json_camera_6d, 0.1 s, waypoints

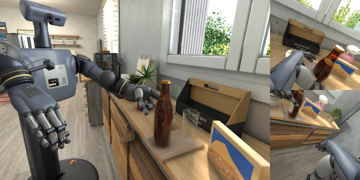R -224 115 364, -2 97 26, 91 12 -40, 96, tips 15 -12 123, 21 106 124, 4 106 125, -13 107 122, -28 104 102. L 76 65 494, 50 67 -55, -81 14 -57, 82, tips 15 2 124, 24 -95 126, 6 -96 126, -10 -41 65, -22 -40 58. Camera 1150, 1 -97 -25
{"right": {"position": [-0.224, 0.115, 0.364], "rotation": [0.420, -0.226, 0.879, 0.907, 0.121, -0.403], "gripper": 0.096, "thumb": [0.015, -0.012, 0.123], "index": [0.021, 0.106, 0.124], "middle": [0.004, 0.106, 0.125], "ring": [-0.013, 0.107, 0.122], "little": [-0.028, 0.104, 0.102]}, "left": {"position": [0.076, 0.065, 0.494], "rotation": [0.304, -0.729, -0.613, -0.812, 0.139, -0.568], "gripper": 0.082, "thumb": [0.015, 0.002, 0.124], "index": [0.024, -0.095, 0.126], "middle": [0.006, -0.096, 0.126], "ring": [-0.010, -0.041, 0.065], "little": [-0.022, -0.040, 0.058]}}

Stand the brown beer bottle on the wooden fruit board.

{"right": {"position": [-0.224, 0.114, 0.364], "rotation": [0.420, -0.226, 0.879, 0.907, 0.120, -0.403], "gripper": 0.096, "thumb": [0.015, -0.012, 0.123], "index": [0.021, 0.106, 0.124], "middle": [0.004, 0.106, 0.125], "ring": [-0.013, 0.107, 0.122], "little": [-0.028, 0.104, 0.102]}, "left": {"position": [0.036, 0.048, 0.523], "rotation": [0.305, -0.728, -0.614, -0.810, 0.140, -0.569], "gripper": 0.082, "thumb": [0.015, 0.003, 0.124], "index": [0.024, -0.096, 0.126], "middle": [0.006, -0.096, 0.125], "ring": [-0.010, -0.041, 0.064], "little": [-0.021, -0.040, 0.058]}}
